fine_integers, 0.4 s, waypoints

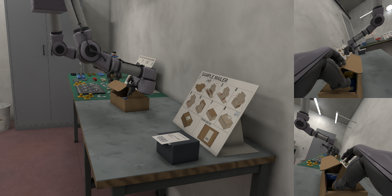R 392 -105 143, -12 77 -62, 35 62 70, 69, tips 15 5 125, 24 91 125, 5 89 125, -11 40 66, -27 38 59. L 374 122 148, -10 -67 -73, -38 71 -60, 45, tips 15 -17 124, 23 -76 126, 5 -78 125, -11 -40 66, -27 -37 59. Base. Camera -159 -1442 420, 43 87 -23, 90 -44 3
39216,-10453,14277,-3896,-25862,-12068,6946,1521,528,12452,2448,9051,12535,500,8898,12536,-1134,4034,6568,-2706,3768,5948,37434,12190,14829,4783,-26854,10134,4516,1528,-1690,12425,2309,-7586,12550,500,-7827,12514,-1131,-4017,6601,-2700,-3734,5911,0,0,0

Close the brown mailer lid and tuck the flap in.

39397,-10442,14283,-8304,-22621,-9445,9600,1516,-938,12356,2582,10210,12535,500,10266,12540,-1146,4060,6490,-2707,3767,5956,37516,12191,14806,5027,-26825,9744,4457,1541,-1707,12426,2309,-7683,12549,500,-7608,12512,-1142,-4032,6553,-2727,-3728,5919,-6,-20,0
